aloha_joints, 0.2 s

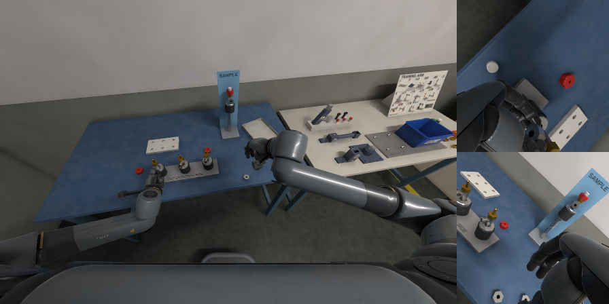R joints 26 60 -49 139 28 -72 54, 462 -99 213, 0 1 -100, 93 37 0, 43, tips 17 17 123, 26 77 124, 6 76 124, -13 40 67. L joints 7 70 -66 113 -28 -59 -78, 488 338 91, 98 17 0, 3 -21 98, 19, tips 17 -29 123, 25 -63 124, 6 -66 124, -14 -43 56. Torso joints 799. Base. Head 0 52. Camera 125 0 697, 62 0 -79, 0 -100 0
[0.128, 1.228, -1.148, 1.965, -0.485, -1.028, -1.368, 0.19, 0.017, -0.029, 0.123, 0.025, -0.063, 0.124, 0.006, -0.066, 0.124, -0.014, -0.043, 0.056, 0.448, 1.054, -0.863, 2.418, 0.492, -1.253, 0.942, 0.44, 0.017, 0.017, 0.123, 0.026, 0.077, 0.124, 0.006, 0.076, 0.124, -0.013, 0.040, 0.067, 0.799, 0.000, 0.000, 0.000, 0.000, 0.907]

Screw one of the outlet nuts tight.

[0.231, 1.087, -1.265, 1.876, -0.473, -1.386, -1.735, 0.04, 0.018, -0.041, 0.119, 0.025, -0.058, 0.122, 0.006, -0.060, 0.122, -0.013, -0.043, 0.056, 0.451, 1.051, -0.864, 2.416, 0.493, -1.254, 0.942, 0.45, 0.017, 0.017, 0.124, 0.026, 0.077, 0.124, 0.006, 0.076, 0.124, -0.013, 0.040, 0.066, 0.799, 0.000, 0.000, 0.000, -0.001, 0.907]
